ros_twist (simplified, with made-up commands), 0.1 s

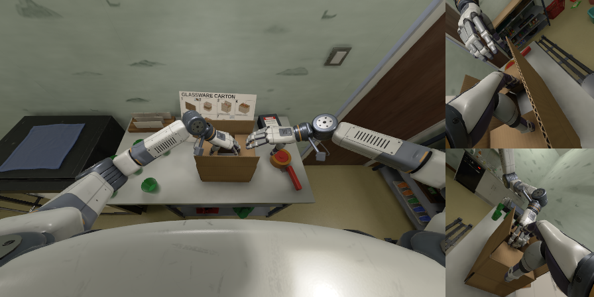R 437 -153 271, 5 42 -91, 4 91 42, 96, tips 15 -12 123, 21 106 124, 4 106 125, -13 107 122, -28 101 104. L 456 -6 200, 0 0 -100, -2 100 0, 96, tips 16 10 122, 21 -106 124, 4 -107 126, -12 -107 122, -28 -105 102. Base. Head 0 57. Camera 118 1 776, 54 0 -84, 0 -100 0

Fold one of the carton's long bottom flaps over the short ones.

right_twist: {linear: {x: 0.173, y: -0.024, z: 0.069}, angular: {x: -0.27, y: -0.79, z: -0.11}}
right_gripper: {position: 0.096}
right_thumb: {thumb_x: 0.000, thumb_y: 0.000, thumb_z: 0.000}
right_index: {index_x: 0.000, index_y: 0.000, index_z: 0.000}
right_middle: {middle_x: 0.000, middle_y: 0.000, middle_z: 0.000}
right_ring: {ring_x: 0.000, ring_y: 0.000, ring_z: 0.000}
right_little: {little_x: 0.000, little_y: 0.000, little_z: 0.000}
left_twist: {linear: {x: 0.000, y: 0.000, z: 0.000}, angular: {x: 0.00, y: 0.00, z: 0.00}}
left_gripper: {position: 0.096}
left_thumb: {thumb_x: 0.000, thumb_y: 0.000, thumb_z: 0.000}
left_index: {index_x: 0.000, index_y: 0.000, index_z: 0.000}
left_middle: {middle_x: 0.000, middle_y: 0.000, middle_z: 0.000}
left_ring: {ring_x: 0.000, ring_y: 0.000, ring_z: 0.000}
left_little: {little_x: 0.000, little_y: 0.000, little_z: 0.000}
cmd_vel: {linear: {x: 0.000, y: 0.000}, angular: {z: 0.00}}
head: {pan: 0.00, tilt: 0.00}
